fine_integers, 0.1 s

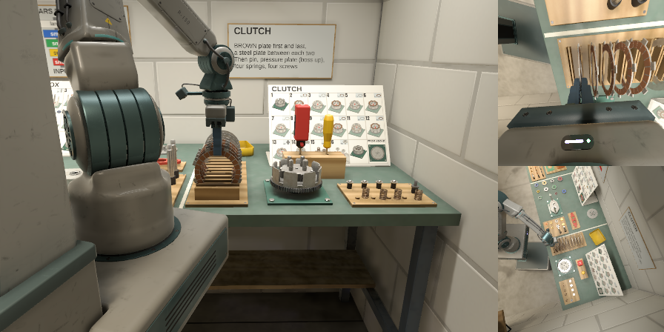R 461 7 914, 0 0 -100, 95 31 0, 2. Base. Camera -351 -319 1155, 91 27 -31, 29 -96 1
46137,705,91431,-18453,-25344,-15,205,0,0,0

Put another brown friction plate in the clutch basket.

46147,718,93720,-18453,-25341,-15,0,-1,0,-1
